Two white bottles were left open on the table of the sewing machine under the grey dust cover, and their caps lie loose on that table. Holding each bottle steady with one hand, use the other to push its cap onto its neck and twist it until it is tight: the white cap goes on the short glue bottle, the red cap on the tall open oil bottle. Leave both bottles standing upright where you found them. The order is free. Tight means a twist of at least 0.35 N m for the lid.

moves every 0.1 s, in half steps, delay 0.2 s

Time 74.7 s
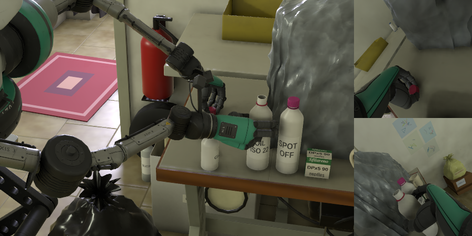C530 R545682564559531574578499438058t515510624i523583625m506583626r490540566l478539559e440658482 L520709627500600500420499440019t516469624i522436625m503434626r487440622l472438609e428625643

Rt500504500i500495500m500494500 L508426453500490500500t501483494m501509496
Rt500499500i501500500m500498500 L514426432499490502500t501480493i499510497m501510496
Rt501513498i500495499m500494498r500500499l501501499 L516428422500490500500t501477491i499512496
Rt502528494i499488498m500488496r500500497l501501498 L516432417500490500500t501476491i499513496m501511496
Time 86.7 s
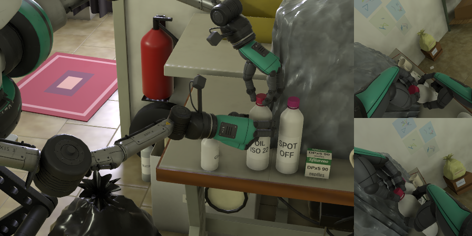C530 R545682564559531574578499438048t516515624i524579625m506578625r490543556l478542551e439658483 L544665562499600501422499563018t517470624i522439625m504435626r487444622l472441609e455610621

L500500500498530499500t499484495i500509497
Lt499481494i500510497m500509497
Lt499479493i500512496m501509496
Lt499483495i499509497m501508497
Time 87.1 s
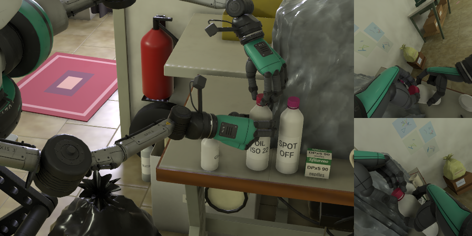C530 R545682564559531574578500438048t516515624i523579625m506578625r490543556l478542551e439658483 L544665562500600500443500582018t516470624i521439625m503436626r487444622l472441609e457614619

Lt499492498i499504499m501504499
Lt500501500i500499500m499500500
Lt500501500i500499500m500499500r500499500l500499500
Lt500501500i500498500m500498500r500498500l500498500
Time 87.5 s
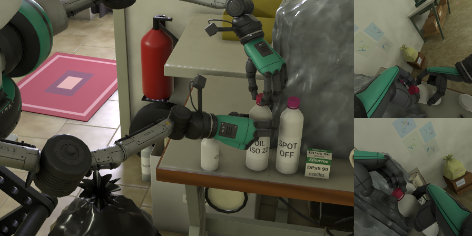C530 R544682564559531574578500438048t516515624i523579625m506578625r490543556l478542551e439658483 L544665562500600500443500582020t516471624i521438625m504435626r487444622l472441609e457614619

Lt500501500i500498500m500497500r500497500l500497500
Lt500503500i500496500m500496500r500496500l500496500
Lt499505500i500494500m500495499r500491500l500491500
Lt498506500r500491500l500490500
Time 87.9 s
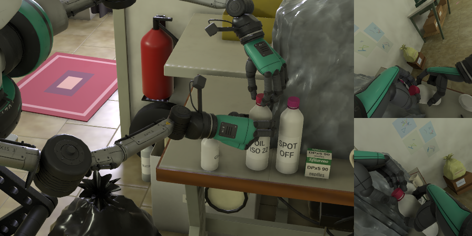C530 R544682564559531574578500438048t515515624i523579625m506578625r490543556l478542551e439658483 L544665562500600500443500582025t517474624i521435625m503432626r487441622l472438609e457614619

Lt498503500m501499499r500490500
Lt499500500l501496500
L500498500500480500500r500497500
L501496498500446500500
